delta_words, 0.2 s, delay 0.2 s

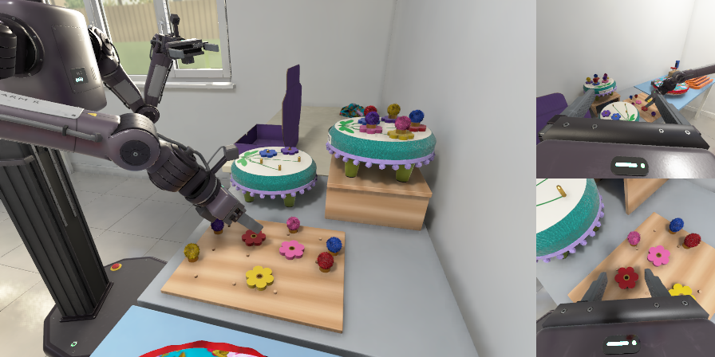R -53 343 500, 55 76 34, 53 0 -85, 67. L -216 11 934, 64 7 -76, -77 12 -63, 110. Base. Camera 414, -1 44 90, 100 2 0

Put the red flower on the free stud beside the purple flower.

R right 9 down 34 away 6 ccw 1 L right 0 B500500500
